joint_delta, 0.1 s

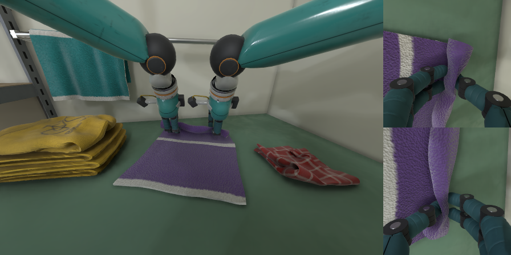R joints 90 39 -87 88 55 -66 81, 600 -77 894, 53 -3 -85, 85 -3 53, 2, tips 0 -13 146, 12 7 148, -12 7 147. L joints 100 37 -101 86 64 -53 -99, 608 56 897, 53 -4 -85, 84 -5 53, 3, tips 0 12 146, 12 -7 147, -12 -9 147. Torso joints 482. Base. Head 0 24. Camera 201 0 1071, 91 0 -41, 0 -100 0

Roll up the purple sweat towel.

R499498500495495503500498t500514494i500490495m500490496 L500500500500500500500497t500486494i500510495m500509496 B500500500
